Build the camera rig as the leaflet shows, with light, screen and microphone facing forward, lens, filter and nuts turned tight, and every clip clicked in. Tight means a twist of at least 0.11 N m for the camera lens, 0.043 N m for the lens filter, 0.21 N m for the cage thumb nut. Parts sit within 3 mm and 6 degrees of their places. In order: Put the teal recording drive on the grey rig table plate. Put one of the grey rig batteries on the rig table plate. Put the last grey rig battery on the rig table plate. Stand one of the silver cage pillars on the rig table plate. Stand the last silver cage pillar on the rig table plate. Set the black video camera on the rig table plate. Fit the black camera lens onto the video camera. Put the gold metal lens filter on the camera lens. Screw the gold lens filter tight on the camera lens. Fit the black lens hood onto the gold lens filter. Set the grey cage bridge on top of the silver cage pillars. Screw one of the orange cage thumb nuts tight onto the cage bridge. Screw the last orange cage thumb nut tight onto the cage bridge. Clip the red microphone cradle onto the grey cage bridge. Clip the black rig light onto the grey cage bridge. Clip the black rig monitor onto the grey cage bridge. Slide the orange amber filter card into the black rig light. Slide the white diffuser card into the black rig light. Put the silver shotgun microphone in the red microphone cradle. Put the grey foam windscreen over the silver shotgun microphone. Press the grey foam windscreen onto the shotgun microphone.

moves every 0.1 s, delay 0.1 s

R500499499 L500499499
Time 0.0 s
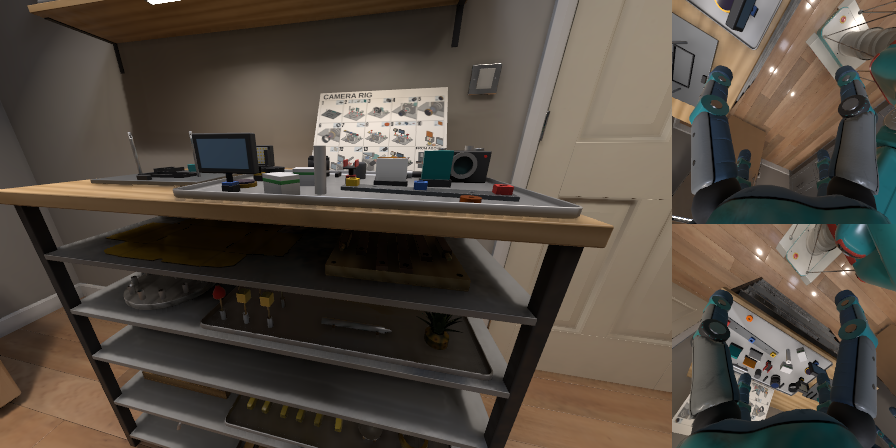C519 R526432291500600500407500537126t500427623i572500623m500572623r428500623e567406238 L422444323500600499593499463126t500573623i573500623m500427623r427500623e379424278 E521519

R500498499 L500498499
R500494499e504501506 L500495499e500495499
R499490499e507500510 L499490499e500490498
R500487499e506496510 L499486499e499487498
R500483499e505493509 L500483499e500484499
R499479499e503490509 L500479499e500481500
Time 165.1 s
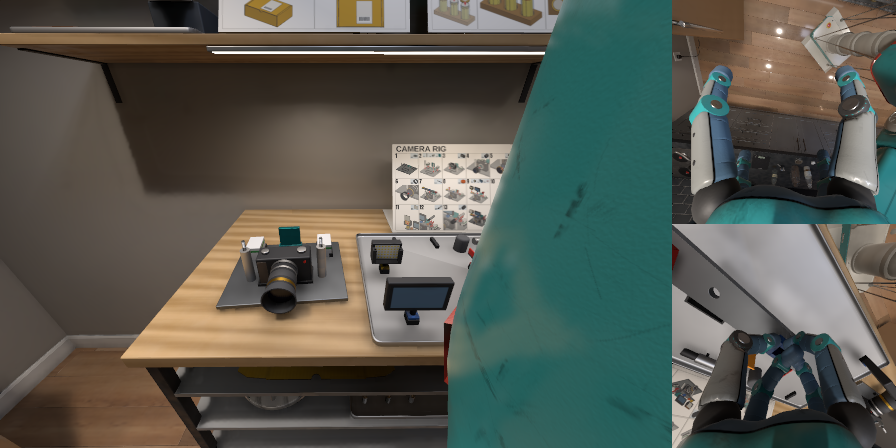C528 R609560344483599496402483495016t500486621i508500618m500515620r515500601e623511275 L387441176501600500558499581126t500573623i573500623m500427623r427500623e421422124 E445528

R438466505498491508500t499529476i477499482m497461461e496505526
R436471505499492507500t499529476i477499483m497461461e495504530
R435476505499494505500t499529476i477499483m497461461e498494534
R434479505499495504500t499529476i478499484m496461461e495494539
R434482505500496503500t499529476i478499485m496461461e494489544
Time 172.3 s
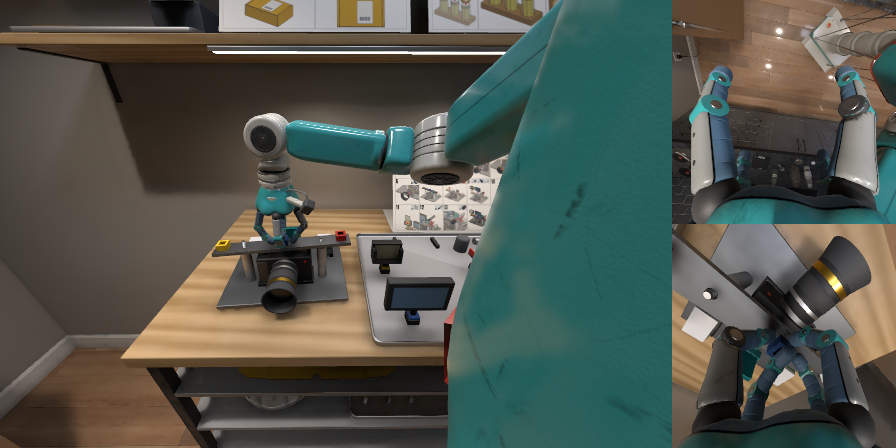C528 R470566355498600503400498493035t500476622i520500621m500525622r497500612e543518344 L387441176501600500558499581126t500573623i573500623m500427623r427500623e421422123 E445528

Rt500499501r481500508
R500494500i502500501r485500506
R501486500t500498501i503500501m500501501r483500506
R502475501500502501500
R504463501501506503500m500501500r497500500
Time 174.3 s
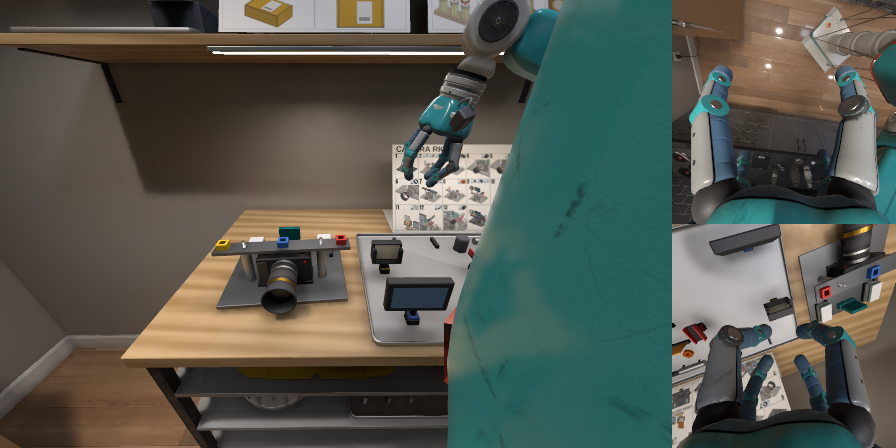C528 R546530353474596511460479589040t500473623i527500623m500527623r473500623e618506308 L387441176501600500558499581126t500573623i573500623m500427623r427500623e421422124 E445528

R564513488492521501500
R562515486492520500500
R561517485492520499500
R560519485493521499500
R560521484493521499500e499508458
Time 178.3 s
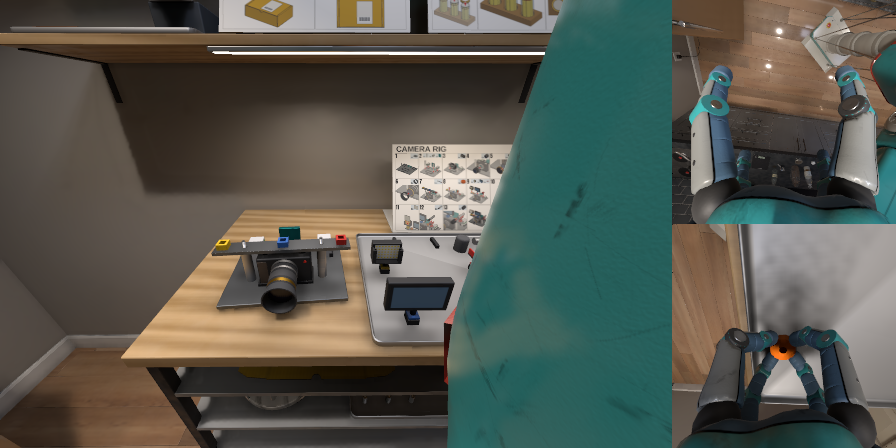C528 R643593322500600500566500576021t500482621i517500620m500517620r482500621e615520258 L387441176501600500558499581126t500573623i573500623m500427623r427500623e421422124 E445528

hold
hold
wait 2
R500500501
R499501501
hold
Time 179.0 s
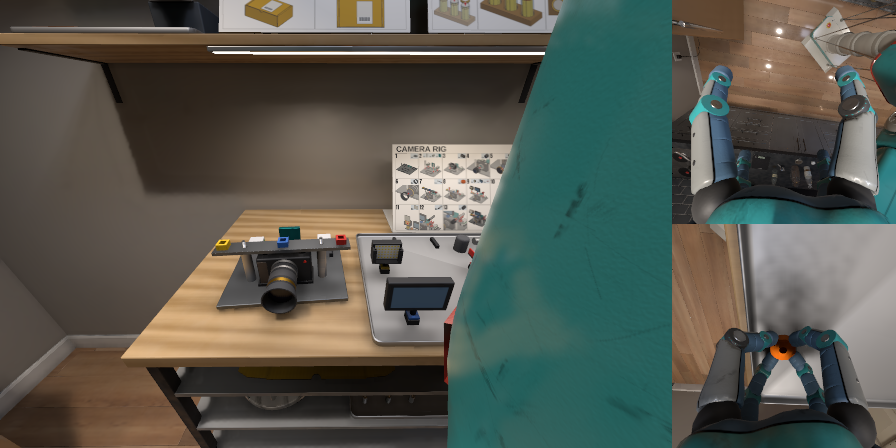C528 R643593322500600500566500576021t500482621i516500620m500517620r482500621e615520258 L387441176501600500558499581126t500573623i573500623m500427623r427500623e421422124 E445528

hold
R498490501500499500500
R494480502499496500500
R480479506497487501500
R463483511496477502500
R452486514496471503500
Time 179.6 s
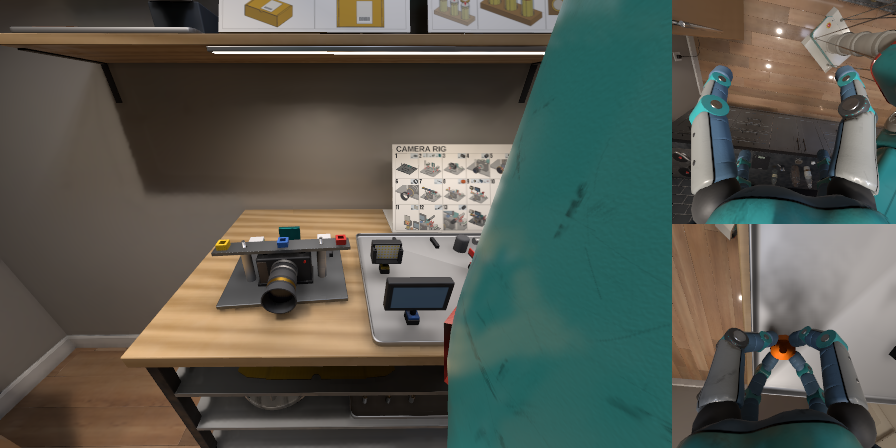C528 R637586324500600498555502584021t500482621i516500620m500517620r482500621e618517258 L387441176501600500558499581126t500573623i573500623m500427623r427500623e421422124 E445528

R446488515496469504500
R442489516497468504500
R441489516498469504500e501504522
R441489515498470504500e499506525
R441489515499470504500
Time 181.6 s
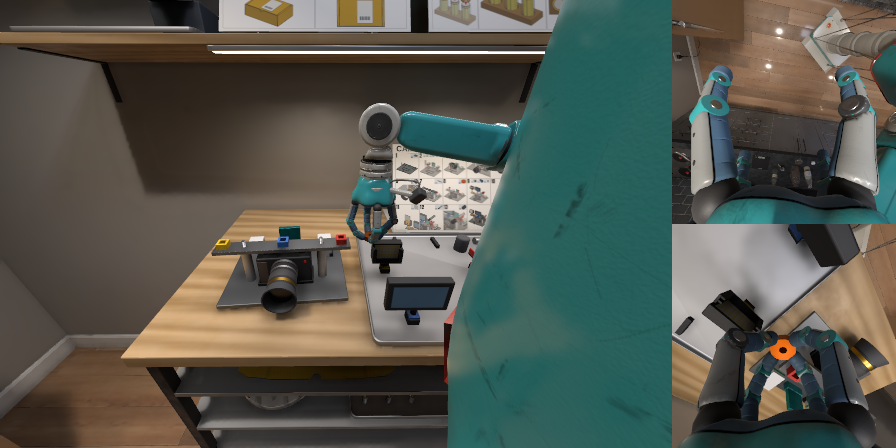C528 R512561354499600495402498481021t500482621i516500620m500517620r482500621e579515339 L387441176501600500558499581126t500573623i573500623m500427623r427500623e421422124 E445528

R451492509504471501500t500508496i486500492r515500492
R462499506503478500500
R475506504501487500500
R488505502501495501500
hold
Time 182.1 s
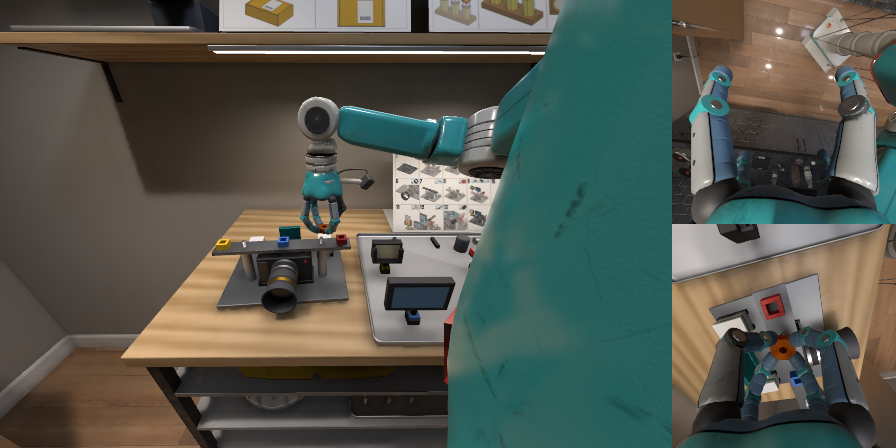C528 R491561358500600500417500444021t500482621i516500620m500516620r482500621e562516345 L387441176501600500558499581126t500573623i573500623m500427623r427500623e421422123 E445528

hold
R501499499500500500500
hold
R500501499
R501503499500500499500
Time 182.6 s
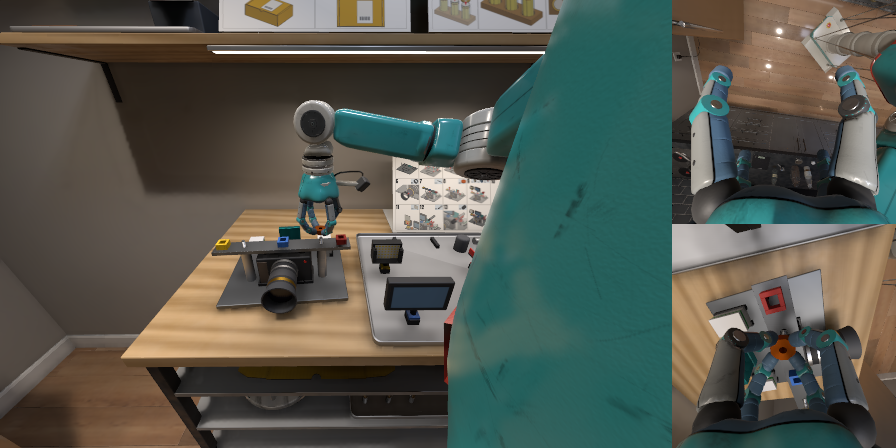C528 R491561358499600500417500444021t500482621i516500620m500516620r482500621e562516344 L387441176501600500558499581126t500573623i573500623m500427623r427500623e421422124 E445528

R501505499
R500504499
R500505499
R501505499
R501505499
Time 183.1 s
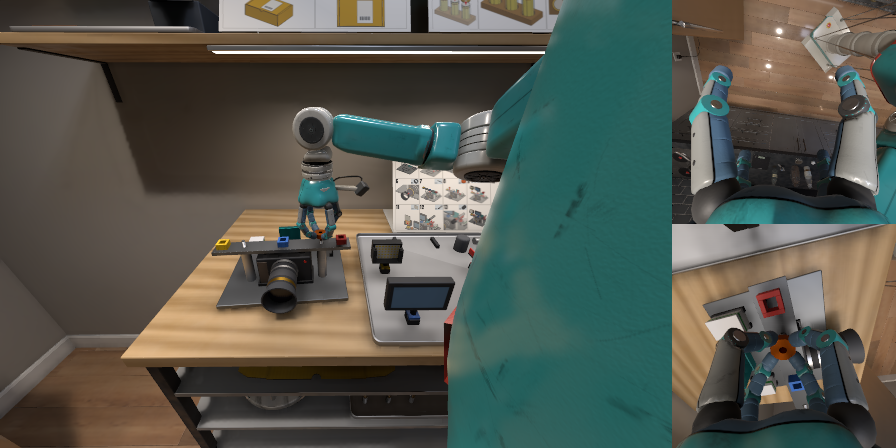C528 R491564358500600500417500444021t500482621i516500620m500516620r482500621e562517344 L387441176501600500558499581126t500573623i573500623m500427623r427500623e421422124 E445528

R501504500
R501502500
hold
hold
R500499500500522500500t500510496i483500491m500484492r517500491
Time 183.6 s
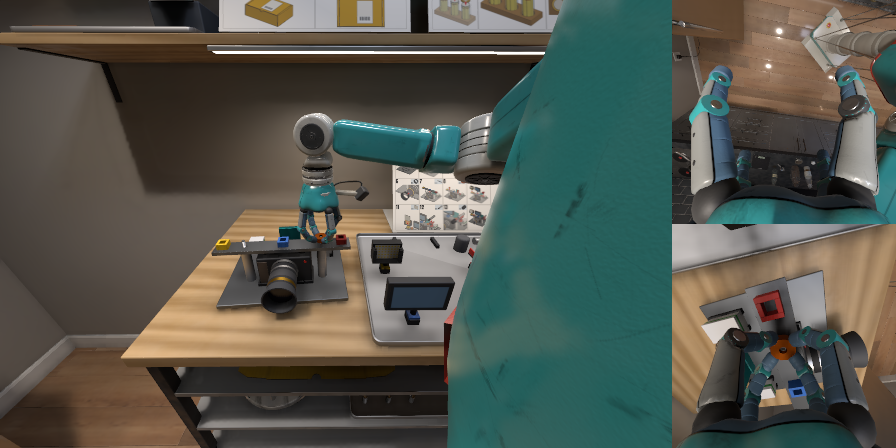C528 R491566358500600500417501444021t500482621i516500620m500517620r482500620e562517344 L387441176501600500558499581126t500573623i573500623m500427623r427500623e421422124 E445528

R500500500500545500500t500511495i481500489m500482490r519500489
R500500500500553500500t500512494i480500488m500482489r520500488e496512492
R500500500500554500500e497508494
R500500500500554500500e499504497
R500500500500553500500e500503498
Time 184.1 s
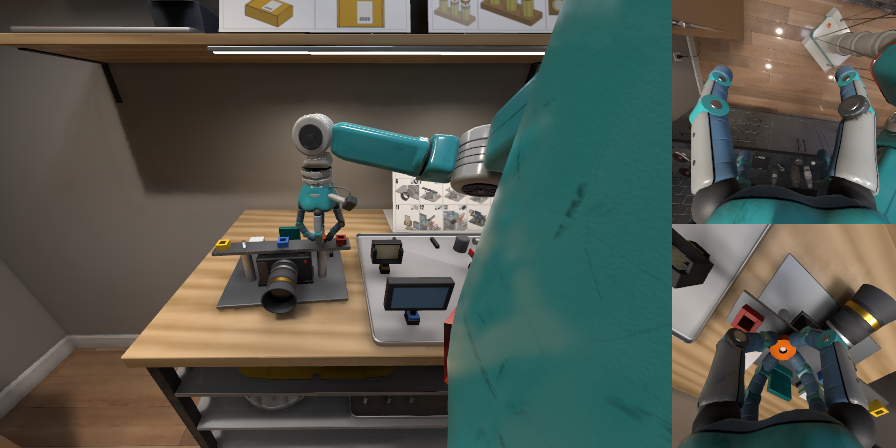C528 R491566358501600500403501522020t500482621i516500620m500516620r483500620e560522341 L387441176501600500558499581126t500573623i573500623m500427623r427500623e421422123 E445528

R500500500500554500500e501500500
R500500501500554500500e501501499
R501500501500553500500e501501499
R501500500500554501500e501504497
R501500500500554500500e502503498
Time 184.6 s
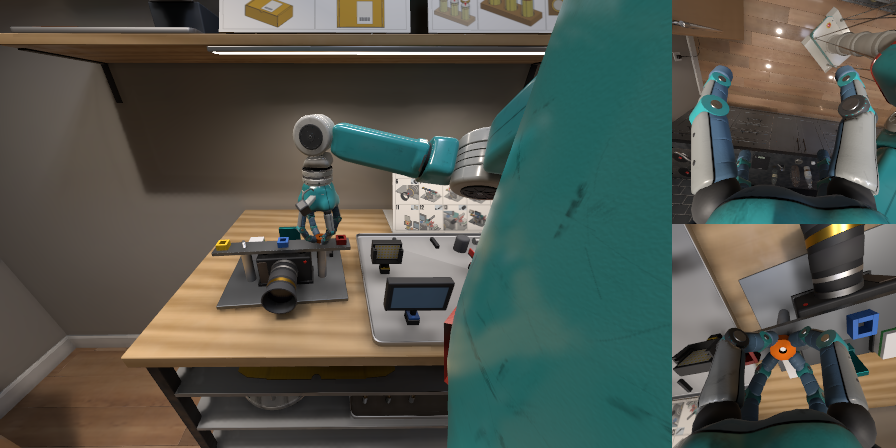C528 R491566358500600499466501594020t500482621i516500620m500516620r483500620e561523340 L387441176501600500558499581126t500573623i573500623m500427623r427500623e421422124 E445528

R501500501500554500500e501501499
R501500501500553500500e501502498
R501500500500554500500e501503498
R501501500500554500500e501504497
R501501500500553499500t500509496i485500492m500486493r515500492
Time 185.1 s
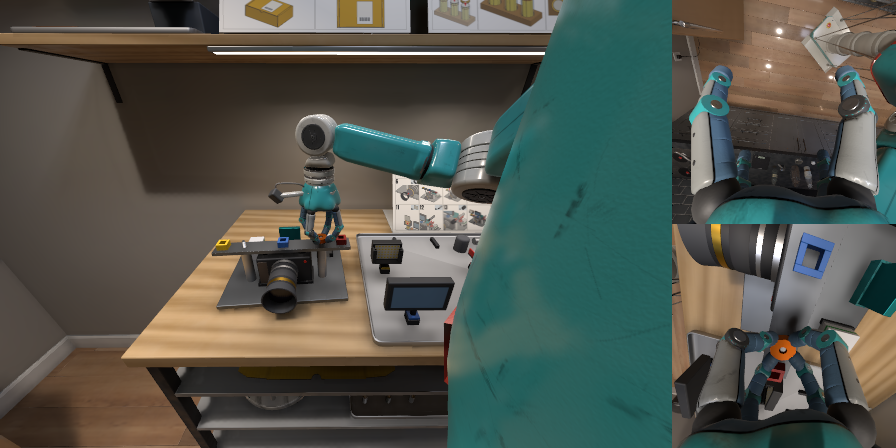C528 R491566358498600499561502579020t500482621i516500620m500516620r483500620e561524339 L387441176501600500558499581126t500573623i573500623m500427623r427500623e421422124 E445528

R501501500500554499500t500503499i495500498m500495498r506500498
R501501500501546500500t500499500i501500500m500501500r499500500
R501501499501507500500t500498500i502500500m500502500r498500500
R501501499500465500500t500498500i502500500m500502500r498500500
R500500500500444500500
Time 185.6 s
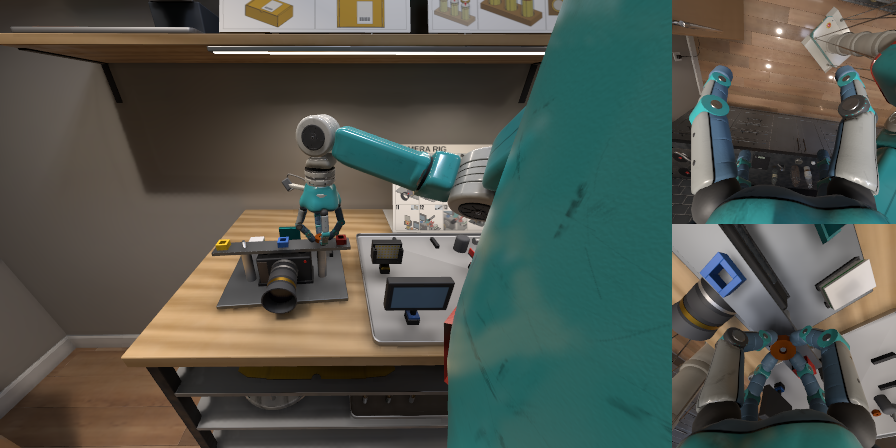C528 R491566358498600500593502537025t500480621i519500620m500518620r480500621e560527337 L387441176501600500558499581126t500573623i573500623m500427623r427500623e421422124 E445528

R500498500500440500500
R501498499500440500500
R500498499500441500500
R500498500500441500500
R501499500499441500500
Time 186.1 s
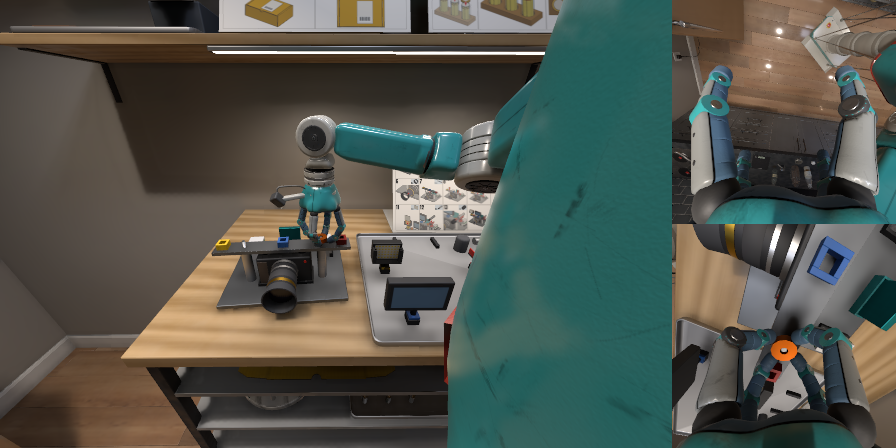C528 R491566358499600499508501600027t500479621i520500620m500520620r479500621e562518343 L387441176501600500558499581126t500573623i573500623m500427623r427500623e421422123 E445528

R501499500499441501500
R500498500500440501500
R500498500500440500500
R501499500500441500500
R500499500500441500500
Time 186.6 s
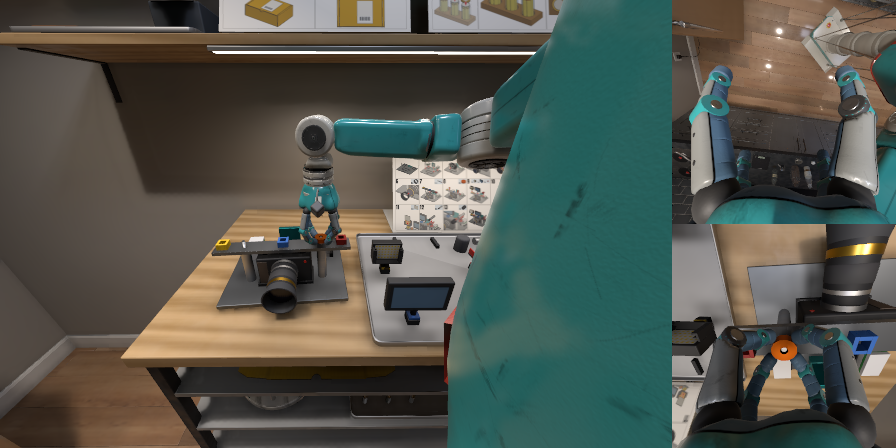C528 R491566358500600499414501552027t500479621i520500620m500520620r479500621e563510348 L387441176501600500558499581126t500573623i573500623m500427623r427500623e421422123 E445528

R501498499500440500500
R501498500500440500500
R500499500500441500500
R500498500500440500500
R501498499500440500500
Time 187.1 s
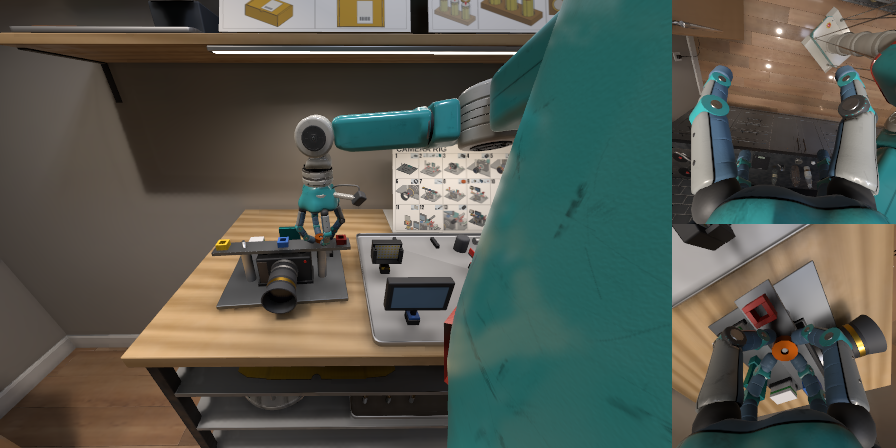C528 R491566358501600501416501446027t500479621i520500621m500520621r479500621e562503351 L387441176501600500558499581126t500573623i573500623m500427623r427500623e421422124 E445528

R501499500500441500500
R501499500499441500500
R500499500500441500500m500499499
R500499500500440501500
R500498499500440501500m500498499
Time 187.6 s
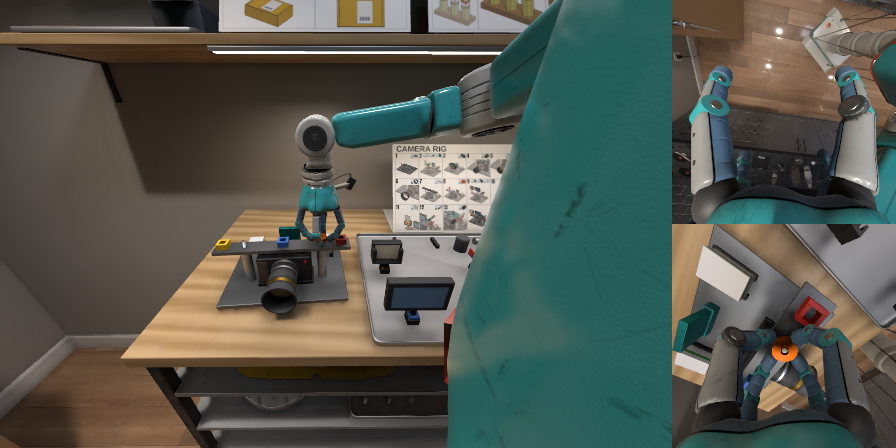C528 R491566358500600502511502401027t500479621i520500620m500520620r479500621e562498352 L387441176501600500558499581126t500573623i573500623m500427623r427500623e421422124 E445528

R501498500500441500500t500500502i502500503m500501503r499500503
R501499500500441500500t500501502i505500503m500506503r500500502
R500499500500444500500t500502501i505500502r501500501
R500499500500465500500t500504501r504500501
R501499500500488500500t500501500i498500500m500499500r501500500
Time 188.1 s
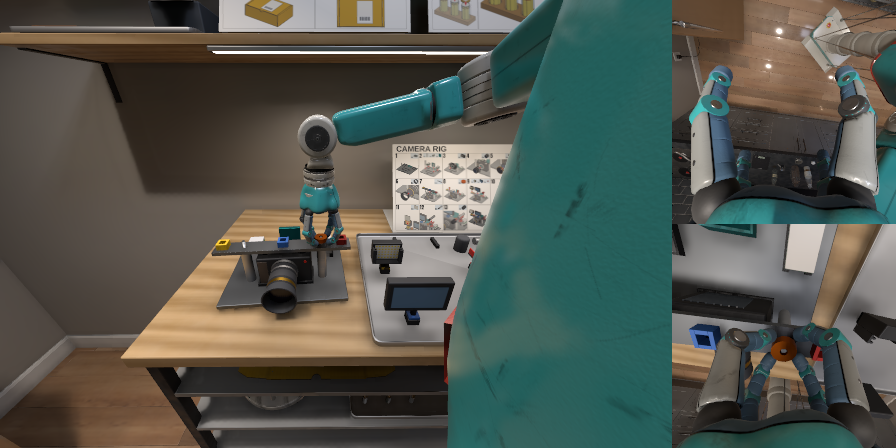C528 R490566358499600501592502460030t500481623i524500623m500524623r479500623e562495353 L387441176501600500558499581126t500573623i573500623m500427623r427500623e421422123 E445528

Rt500505498i490500497m500490497r508500497
Rt500511494i480500492m500480492r517500491
Rt500510495i484500493m500484494r515500493
Rt500511495i487500494m500486494r516500492
R501497500t500511494i486500493m500486493r517500491
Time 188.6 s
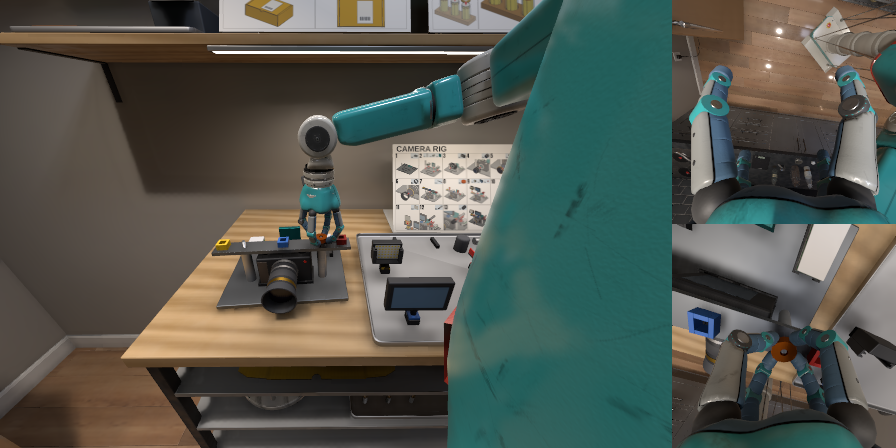C528 R491566358498600501593502464021t500484622i517500621m500518621r482500622e562495353 L387441176501600500558499581126t500573623i573500623m500427623r427500623e421422123 E445528

R502497500
Rt500512493i485500492m500484492r518500490
Rt500514492i483500490m500482490r521500488
Rt500515492i480500489m500480489r523500487
Rt500516491i479500488m500479488r524499486
R502497500500513500500
R502497500500535500500i480499488m499479488r524499486
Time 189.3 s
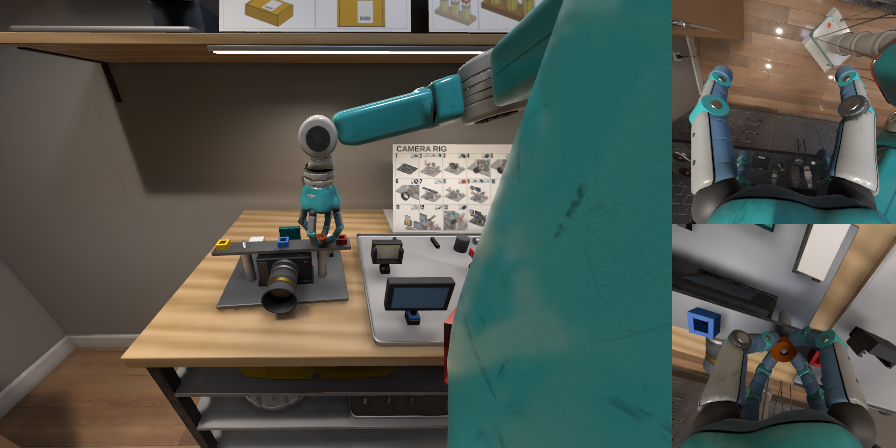C528 R491566358498600501592502462020t500484622i516500621m500518621r482500622e562495353 L387441176501600500558499581126t500573623i573500623m500427623r427500623e421422123 E445528

R501497500500552500500
R501497499500558500500
R501497499500559500500
R501497499500558500500
R501497499500558499500
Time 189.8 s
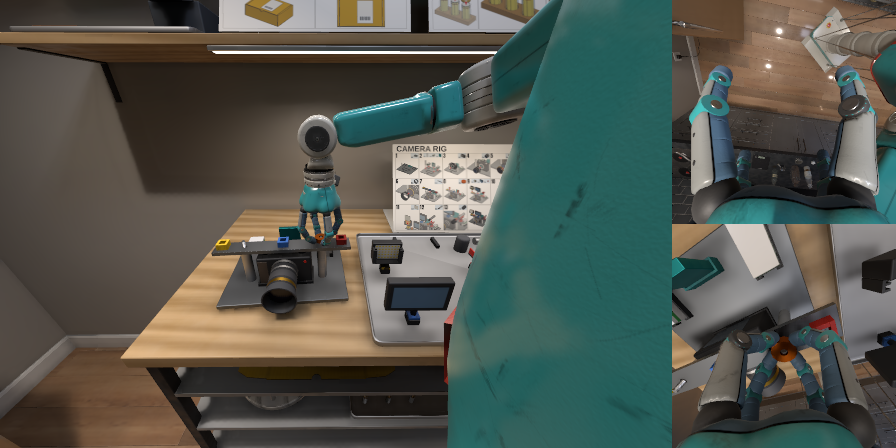C528 R491567358499600501521501402020t500484622i516500621m500518621r483500622e563499352 L387441176501600500558499581126t500573623i573500623m500427623r427500623e421422123 E445528

R501497499500558499500
R500497500500558500500t500511494i487499493m499486493r517499491
R500497500500558500500i487499493m499486493r516499491
R500497500500558500500i486498493m499486493r516498491
R500497500500558500500i486498493m498485493r516498492
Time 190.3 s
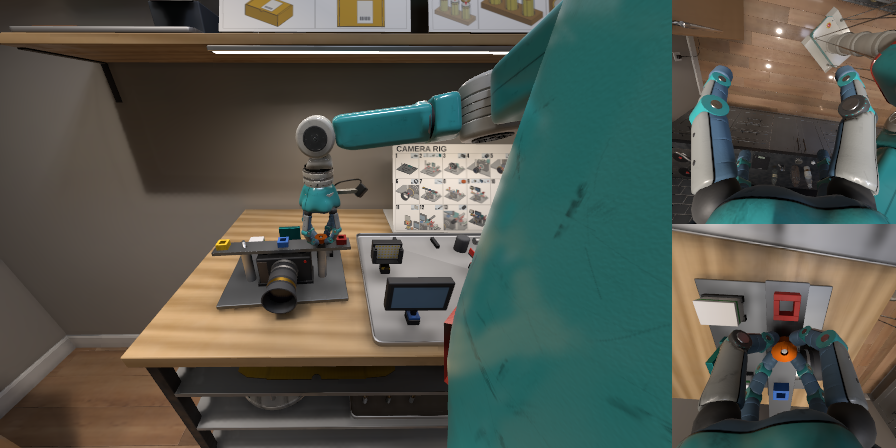C528 R491567358500600500423500436021t500484622i517500621m500518621r483500622e562504350 L387441176501600500558499581126t500573623i573500623m500427623r427500623e421422123 E445528

R500497500501558500500t500510495i486498493m498485493r516498492
R500497500501558500500t500511494i484498492m498484492r517498491
R500497501500558500500t500513493i482498490m498481490r520498489
R500497501500558500500t500515491i479498488m498479488r522498487
R500497501500558500500t500516491i478498487m498478487r523498486
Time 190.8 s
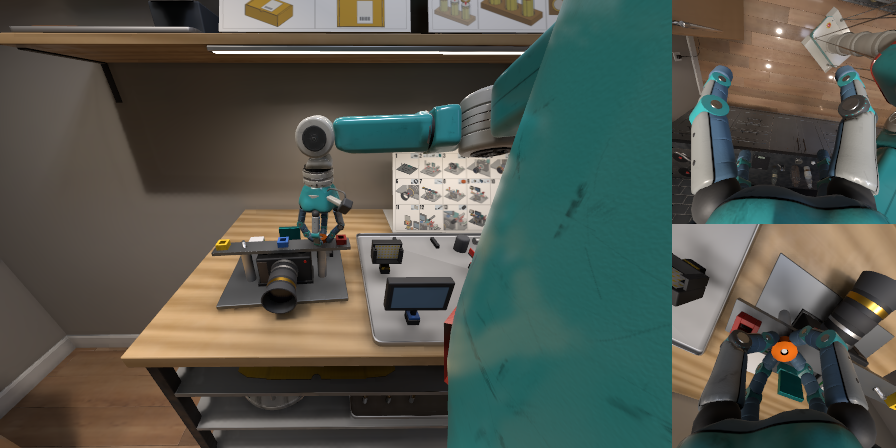C528 R491567358500600499407501538021t500484622i517500621m500518621r483500622e563509348 L387441176501600500558499581126t500573623i573500623m500427623r427500623e421422124 E445528

R500497501500558500500i478498487m498479487r523498486
R501497501500558500500i479498488m498479488r523498487
R501497501501558500500i479498488m498479488r523498487
R501497501501558500500i479498488m498479488r523498487
R501497501500558500500i479498488m498479488r522498487
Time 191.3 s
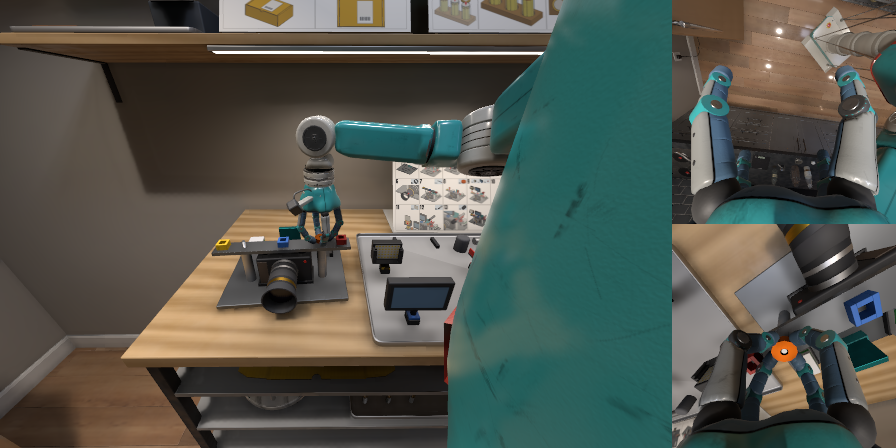C528 R491567358499600499490501599020t500484622i517500621m500517621r483500622e563517344 L387441176501600500558499581126t500573623i573500623m500427623r427500623e421422124 E445528

R501497501500558500500i479498487m498479488r523497486
R501497501501557500500i479497487m498479488r523497486
R502497501501558500500t500508496i489499495m499489495r512499494
R502497501500558500500t500500501i500500501m500499500r501500500
R502497501500532500500t500499500i502500500m500501500r499500500
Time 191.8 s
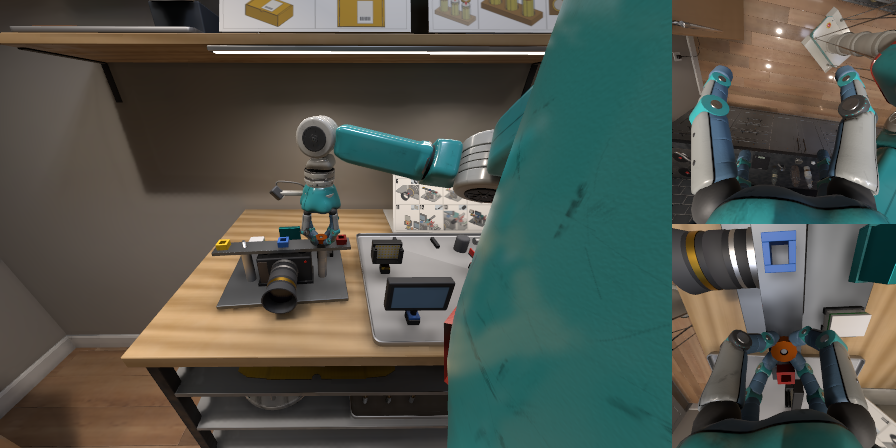C528 R491567358498600500583502555021t500483622i517500621m500518621r482500622e561526337 L387441176501600500558499581126t500573623i573500623m500427623r427500623e421422124 E445528

R501498500500485500500t500498500i503500500m500503500r498500500
R501498500501452500500t500497499i504500500m500504500r497500500
R501499500501441500500t500495499i506500500m500506500r495500499e506479515
R501499499500440500500t500494500i505500501m500505501r494500500
R500499499500440500500i504500501r496500500
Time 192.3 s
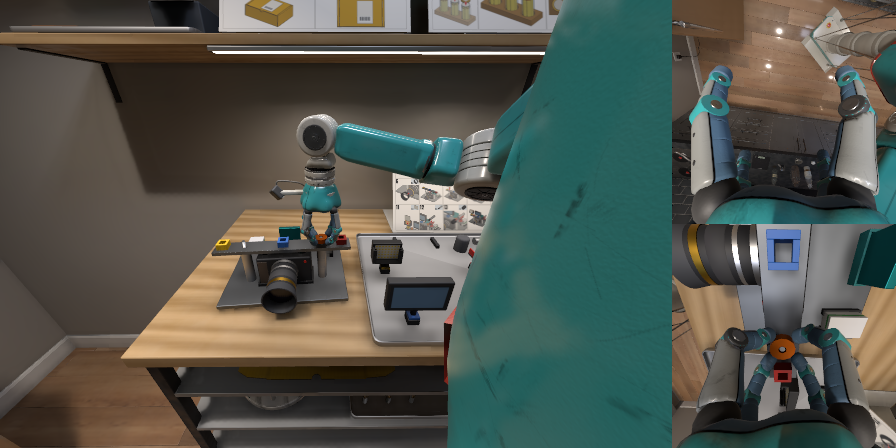C528 R491566358498600500547501588032t500477623i522500622m500523622r477500623e563519342 L387441176501600500558499581126t500573623i573500623m500427623r427500623e421422123 E445528

R500499499500440500500t500498500m500502501
R501499500500441500500r497500501
R501499500500441500500
R501499500500440500500i501500500r496500501
R500499500500440500500
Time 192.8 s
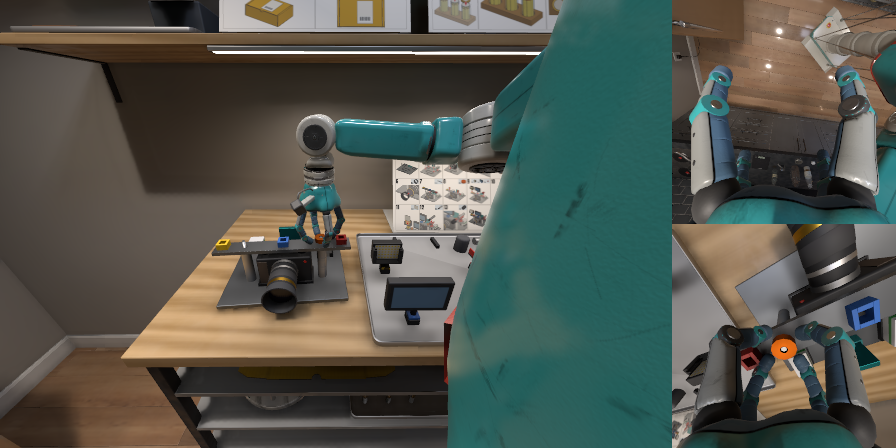C528 R491566358499600500441500581037t500474623i525500623m500525623r474500623e563511347 L387441176501600500558499581126t500573623i573500623m500427623r427500623e421422123 E445528

R500499500500441500500m500501500r499500500
R500499499500440500500r501500500
R501498500500440500500r501500500
R500498499500441500500
R500498500500441500500t500499501
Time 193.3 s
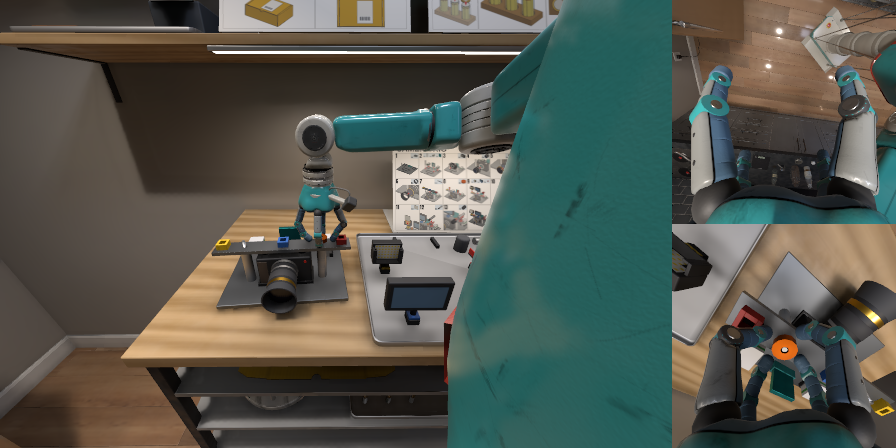C528 R491566358500600500401500483038t500475622i526500623m500526623r474500623e563505350 L387441176501600500558499581126t500573623i573500623m500427623r427500623e421422123 E445528

R500499499500440500500
R501499500500440500500
R501499499500441500500
R501499499500441500500
R501498500500440500500
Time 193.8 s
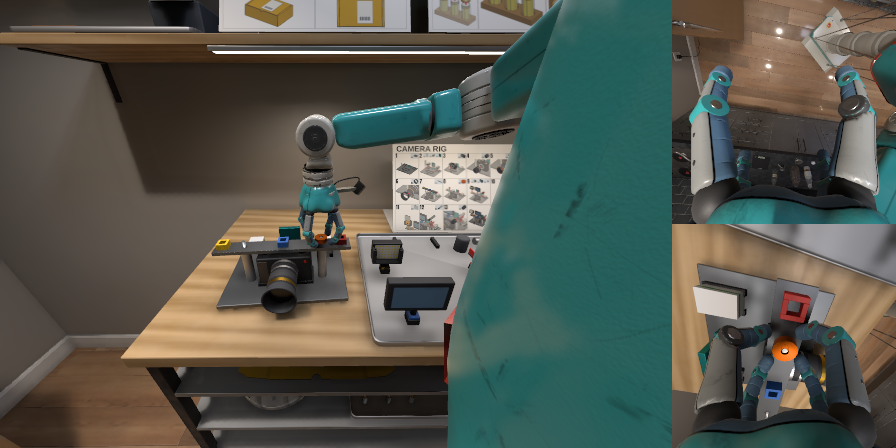C528 R491566358500600501471501404039t500473623i525500623m500526623r474500623e562499352 L387441176501600500558499581126t500573623i573500623m500427623r427500623e421422123 E445528

R501499500500440500500i502500501
R501500500500441500500
R501499500500441500500
R501499500500440501500t500506500i497500501m500493501r505500500
R501499500500440501500i495500500m500491500
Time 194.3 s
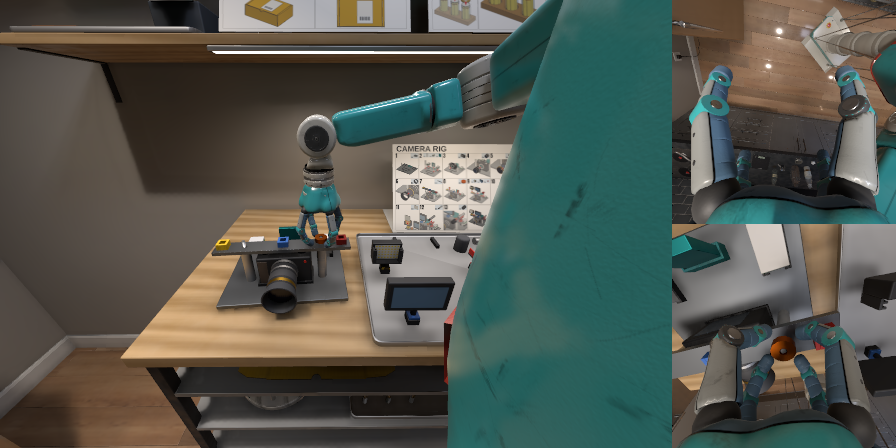C528 R491566358499600501573502432039t500474623i526500623m500526623r474500623e562495353 L387441176501600500558499581126t500573623i573500623m500427623r427500623e421422123 E445528

R501498500500453500500t500506500i495500500m500495500r505500500
R500498499500477500500t500506500i494500500m500495500r505500500
Ri495500500m500497500r505500500
Rt500505497i494500497m500493497r506500497
Rt500511494i485500492m500483491r515500492
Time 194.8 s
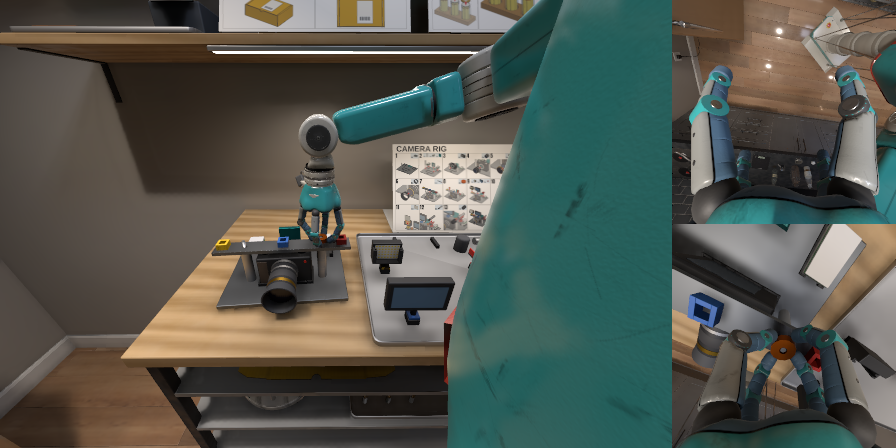C528 R491566358498600501598502479024t500481624i519500624m500519624r480500624e562494354 L387441176501600500558499581126t500573623i573500623m500427623r427500623e421422124 E445528

Rt500515491i480500488m500478487r521500488
R500498500500504500500t500517490i479500487m500476485r523500486
R500498500500525500500t500517490i478500487m500475485r523500486
R501498500500547500500
R501498500500557500500t500512494i486500493m500482491r516500492
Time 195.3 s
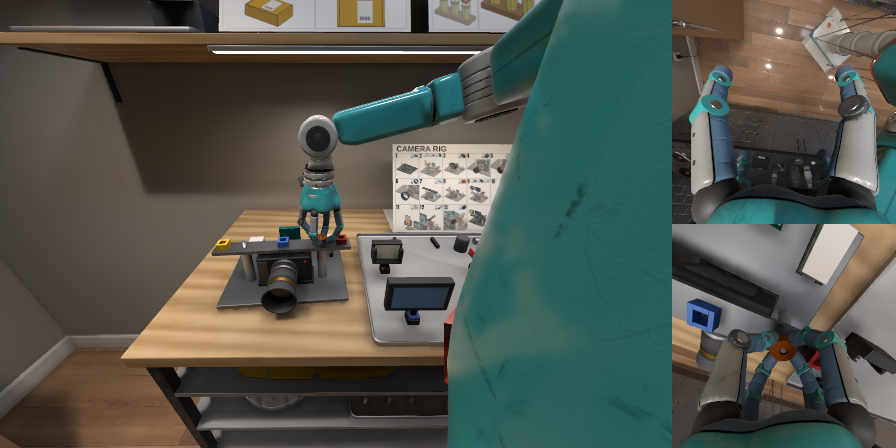C528 R491567358499600501589502455020t500483622i516500621m500517622r482500622e562495353 L387441176501600500558499581126t500573623i573500623m500427623r427500623e421422124 E445528

R500498500500559500500
R500498500501560500500
R500498500501560500500
R500498500500560500500t500513493i483500491m500479488r519500490
R500498501500559500500t500512494i486500493m500482490r516500492
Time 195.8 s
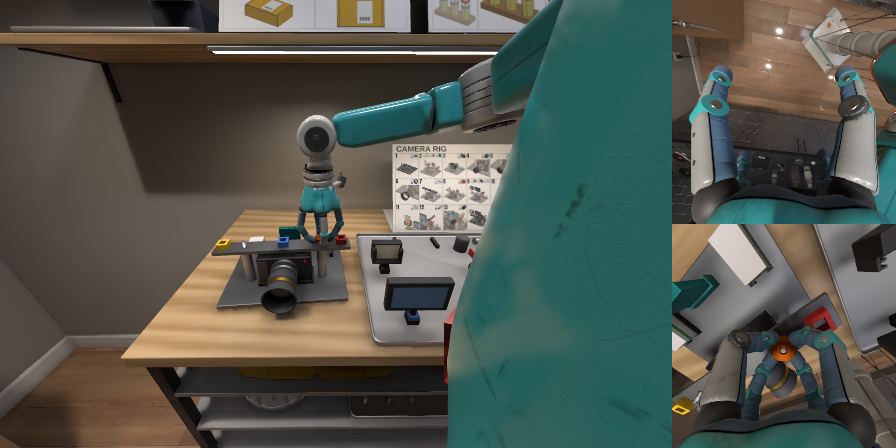C528 R491567358500600502500502400021t500483622i517500622m500517622r482500622e562499352 L387441176501600500558499581126t500573623i573500623m500427623r427500623e421422124 E445528

R500498501500559500500t500513493i483500491m500479488r518500490
R500498501500560500500t500515492i481500489m500477486r521500489
R501498501500560500500t500517490i478500487m500474484r523500486
R501498501500560500500r523500487
R501498501500560500500
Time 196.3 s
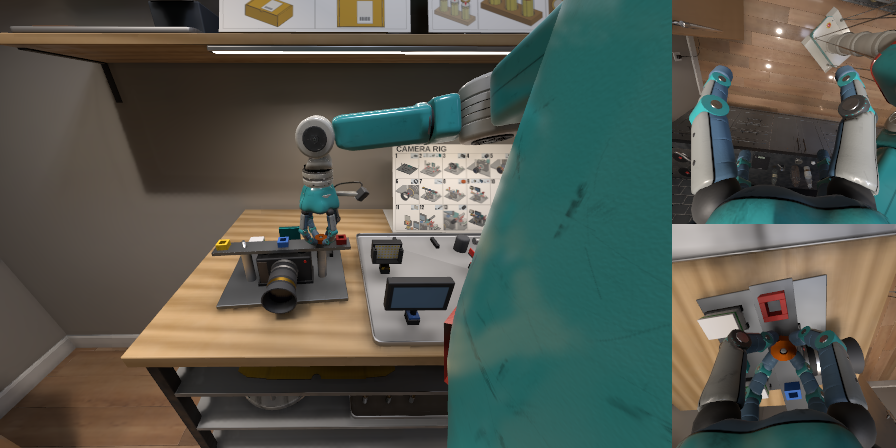C528 R491567358500600500410500456020t500483622i517500622m500517622r483500622e563504350 L387441176501600500558499581126t500573623i573500623m500427623r427500623e421422124 E445528

R501498501500559500500
R501498501500559500500
R501498501500559499500
R501498501500560499500
R502498501500560500500
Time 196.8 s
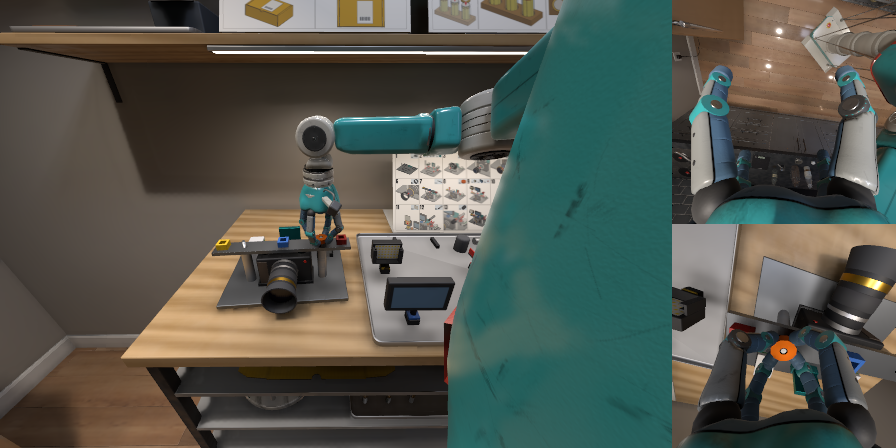C528 R491567358500600499420501560020t500483622i517500622m500517622r483500622e563511347 L387441176501600500558499581126t500573623i573500623m500427623r427500623e421422124 E445528

R502498501501560500500
R502498500500560500500
R502498500500560500500
R502498500500560500500
R501498500500559499500
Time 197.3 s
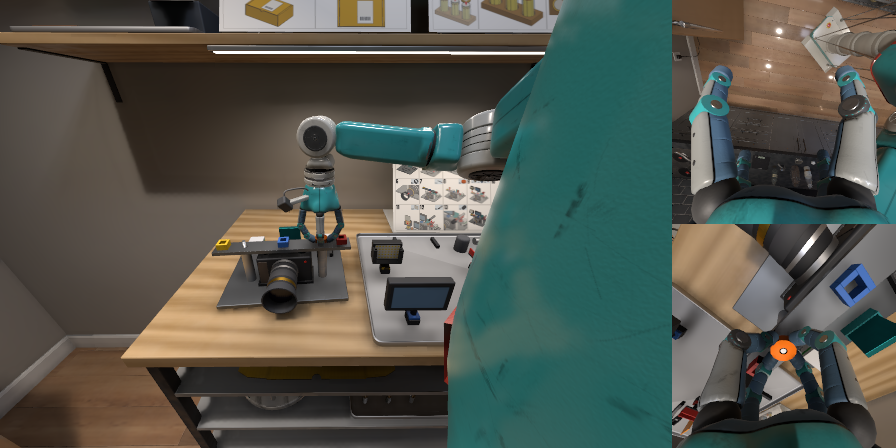C528 R491567358498600499519501598020t500483622i517500622m500516622r483500622e563519342 L387441176501600500558499581126t500573623i573500623m500427623r427500623e421422123 E445528

R501498500500559499500t500513493i483500491m500481489r517500491
R501498500500559500500t500505498i494500498m500493497r506500498
R501498500500552500500t500499500i501500500m500501500r499500500
R501498500501511500500t500498500i502500500m500502500r499500500
R501498499501466500500t500497500i503500500m500503500r498500500
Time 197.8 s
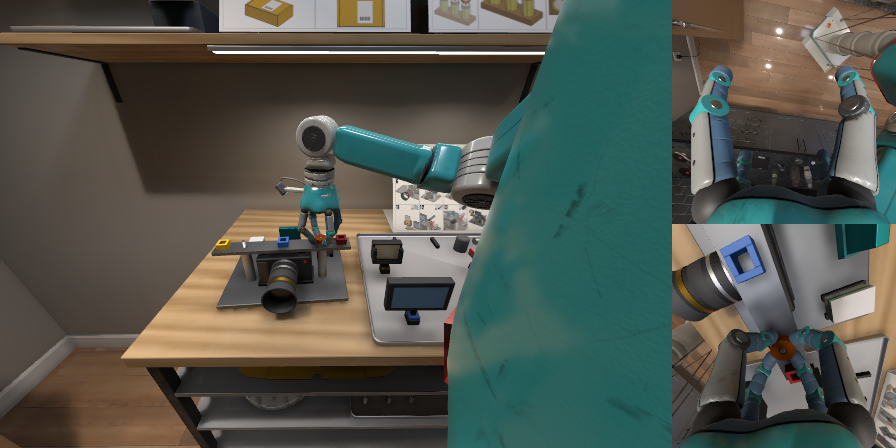C528 R491567358498600500592502539024t500481623i518500622m500518623r480500623e561526338 L387441176501600500558499581126t500573623i573500623m500427623r427500623e421422124 E445528

R501498499500444500500t500497500i504500500m500504500r497500500
R500499500499440500500t500495500i507500500m500506500r495500500
R500499500500441500500i506500500
R500499499500441501500m500504500
R501499499500440500500i502500501r497500501
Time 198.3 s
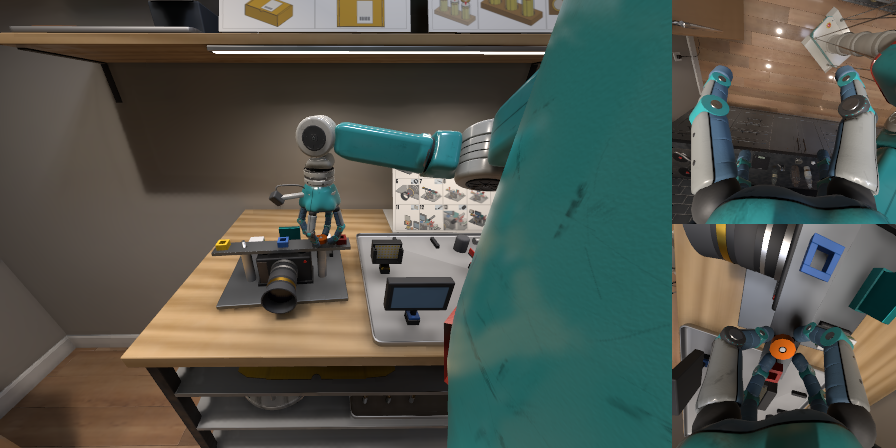C528 R491566358499600500515501599036t500475623i525500622m500524622r477500622e563517344 L387441176501600500558499581126t500573623i573500623m500427623r427500623e421422124 E445528

R501499500500441500500m500502501r496500501
R501499501500441500500r495500502
R501499500500440500500r495500501
R500499499499440500500r498500500
R500499500500440500500r501500500
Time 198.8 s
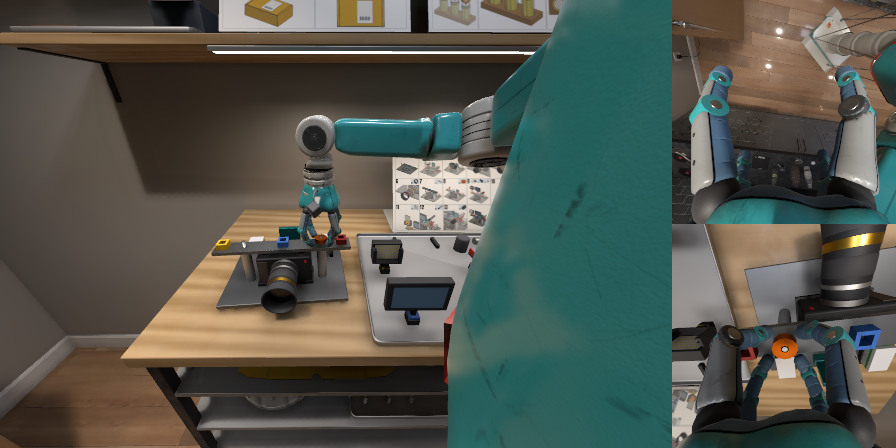C528 R491566358500600500418500557039t500474623i526500623m500527623r473500623e563509348 L387441176501600500558499581126t500573623i573500623m500427623r427500623e421422123 E445528

R500499500500441500500
R500498499500441500500r501500500
R501499499500440500500
R501499500500440500500
R501499499500441500500
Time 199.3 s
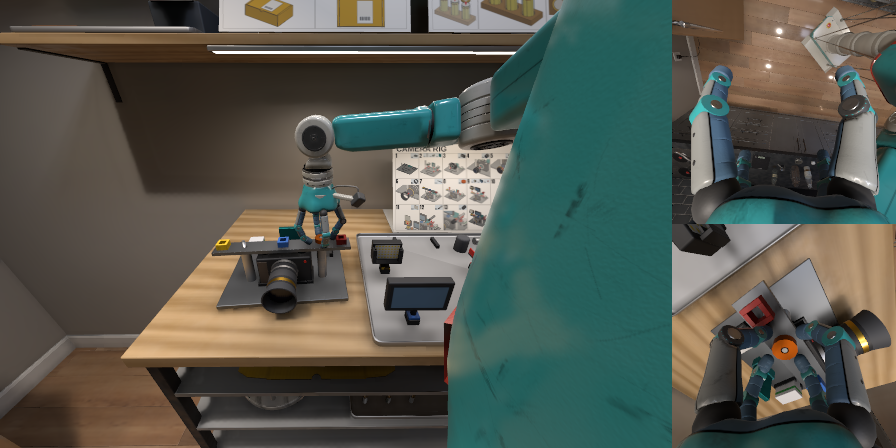C528 R491567358501600501412501452039t500474623i526500623m500527623r474500623e562503351 L387441176501600500558499581126t500573623i573500623m500427623r427500623e421422123 E445528

R500498499500441500500
R500498499500441500500
R500498500500441500500
R502499501500440500500
R502500500500440500500
